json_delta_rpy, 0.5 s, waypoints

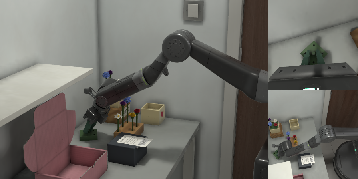R 882 -1 36, 51 -5 -86, -9 -100 0, 21. Camera -74 1463 757, 43 -85 -30, -89 -45 -1

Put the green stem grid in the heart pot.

{"arm": {"position": {"x": -1.7, "y": -4.2, "z": 28.8}, "rotation": {"roll": 0.0, "pitch": -0.1, "yaw": 0.0}, "grip": 0.02}}
